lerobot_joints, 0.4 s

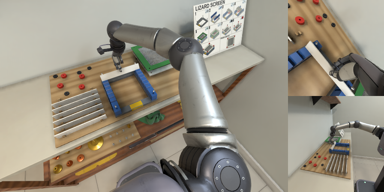R joints 108 27 62 61 -71 -72 27, 597 -135 962, -45 0 -89, 89 4 -45, 0, tips 13 34 104, 19 46 105, 5 46 105, -8 36 47. Torso joints 754. Base. Head -27 56. Camera 115 -34 1415, 51 -25 -83, -45 -89 0
{"j1.pos": 108.1, "j2.pos": 27.3, "j3.pos": 62.2, "j4.pos": 61.5, "j5.pos": -70.5, "j6.pos": -72.1, "j7.pos": 27.4, "grip.pos": 0, "thumb_x.pos": 12.8, "thumb_y.pos": 34.2, "thumb_z.pos": 104.1, "index_x.pos": 19.2, "index_y.pos": 46.2, "index_z.pos": 104.9, "middle_x.pos": 4.9, "middle_y.pos": 45.8, "middle_z.pos": 104.9, "ring_x.pos": -8.4, "ring_y.pos": 35.8, "ring_z.pos": 46.7, "t1.pos": 753.7, "forward.pos": 0.0, "left.pos": 0.0, "turn_left.pos": 0.0, "pan.pos": -26.6, "tilt.pos": 55.6}

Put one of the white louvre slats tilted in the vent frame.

{"j1.pos": 107.6, "j2.pos": 28.1, "j3.pos": 63.1, "j4.pos": 62.5, "j5.pos": -71.6, "j6.pos": -72.0, "j7.pos": 28.0, "grip.pos": 0, "thumb_x.pos": 14.0, "thumb_y.pos": 47.4, "thumb_z.pos": 98.9, "index_x.pos": 18.4, "index_y.pos": 39.6, "index_z.pos": 102.3, "middle_x.pos": 4.6, "middle_y.pos": 39.8, "middle_z.pos": 101.6, "ring_x.pos": -8.3, "ring_y.pos": 35.4, "ring_z.pos": 47.1, "t1.pos": 753.7, "forward.pos": 0.1, "left.pos": -0.1, "turn_left.pos": 0.0, "pan.pos": -26.5, "tilt.pos": 55.5}
